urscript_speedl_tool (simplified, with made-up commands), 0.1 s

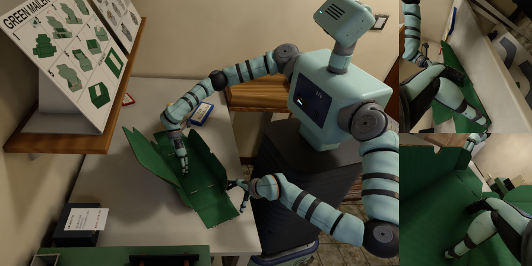R -14 812 775, 0 100 -3, 38 -3 -92, 81, tips 13 -11 102, 18 90 104, 3 90 105. L 191 799 602, -34 93 -13, 44 4 -90, 81, tips 13 11 103, 18 -90 104, 5 -91 105. Base. Camera 824, 5 64 77, 100 -8 0

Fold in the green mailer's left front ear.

right: speedl(in_tool([0.000, 0.000, 0.000, 0.00, 0.00, 0.00]), a=5)
right: rq_move(22)
right: set_thumb([0.000, 0.000, 0.000])
right: set_index([0.000, 0.000, 0.000])
right: set_middle([0.000, 0.000, 0.000])
left: speedl(in_tool([-0.096, -0.072, 0.010, 0.11, 0.42, -0.06]), a=5)
left: rq_move(0)
left: set_thumb([0.000, 0.000, 0.000])
left: set_index([0.000, 0.000, 0.000])
left: set_middle([0.000, 0.000, 0.000])
set_base([0.000, 0.000, 0.00])
